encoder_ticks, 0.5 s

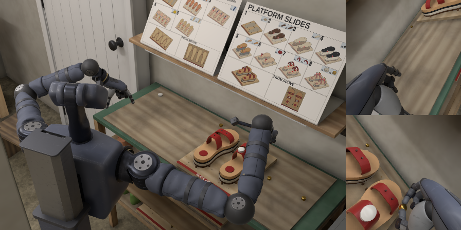R joints 108 100 -87 106 88 -74 6, 430 -531 916, 1 -1 -100, 100 -1 1, 4, tips 18 33 107, 18 59 108, 7 44 67, -10 41 60, -21 40 55. L joints 85 48 -64 114 86 -76 16, 492 111 921, 0 0 -100, -64 77 0, 72, tips 15 12 123, 15 -105 123, 6 -43 74, -10 -41 66, -22 -39 60. Torso joints 511. Base. Camera -837 -717 1991, 74 32 -59, 39 -92 -1
3275,3187,1059,3249,3052,1211,2116,4,18,33,107,18,59,108,7,44,67,-10,41,60,-21,40,55,3013,2589,1324,3347,3025,1180,2231,72,15,12,123,15,-105,123,6,-43,74,-10,-41,66,-22,-39,60,511,0,0,2048

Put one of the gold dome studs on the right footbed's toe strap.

3269,3146,1079,3282,3000,1182,2248,1,18,34,105,19,56,106,7,45,66,-10,42,60,-22,40,54,3013,2589,1324,3347,3025,1180,2232,72,15,13,123,15,-105,123,6,-44,74,-10,-41,66,-21,-39,60,511,0,0,2048
